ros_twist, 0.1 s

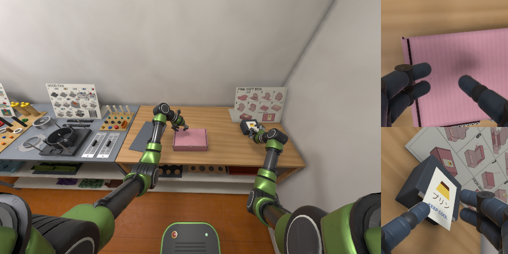R 703 -454 139, 89 -18 -41, 25 -56 79, 32, tips 0 -25 145, 12 24 147, -12 24 147. L 703 68 141, 27 -11 -96, -20 -98 6, 30, tips 0 24 145, 12 -23 146, -12 -23 147. Base. Head 0 48. Camera 114 -1 821, 67 0 -74, 0 -100 0

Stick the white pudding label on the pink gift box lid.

right_twist: {linear: {x: -0.006, y: -0.138, z: -0.116}, angular: {x: -0.41, y: -0.19, z: 0.20}}
right_gripper: {position: 0.032}
right_thumb: {thumb_x: 0.000, thumb_y: 0.000, thumb_z: 0.000}
right_index: {index_x: 0.000, index_y: 0.000, index_z: 0.000}
right_middle: {middle_x: 0.000, middle_y: 0.000, middle_z: 0.000}
left_twist: {linear: {x: 0.064, y: 0.040, z: 0.000}, angular: {x: 0.10, y: 0.21, z: 0.36}}
left_gripper: {position: 0.031}
left_thumb: {thumb_x: 0.000, thumb_y: 0.000, thumb_z: 0.000}
left_index: {index_x: 0.000, index_y: 0.000, index_z: 0.000}
left_middle: {middle_x: 0.000, middle_y: 0.000, middle_z: 0.000}
cmd_vel: {linear: {x: 0.000, y: 0.000}, angular: {z: 0.00}}
head: {pan: 0.00, tilt: 0.00}
